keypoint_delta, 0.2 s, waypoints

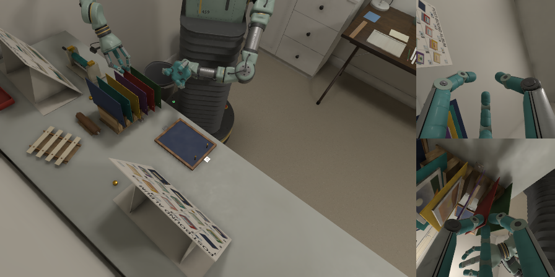R -270 812 891, 45 81 -36, 61 1 79, 11, tips 0 -12 147, 13 7 147, -13 7 147. L -41 717 781, -16 -57 -81, 57 -72 39, 40, tips 0 28 147, 24 -14 147, -24 -14 147. Base. Camera 968, 10 82 56, 99 -12 0

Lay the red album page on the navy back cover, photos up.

R501501499507501508493501490t500505500i495497500m505497500 L500500500498503498503497502t500500500i501500500m500500500 B500500500
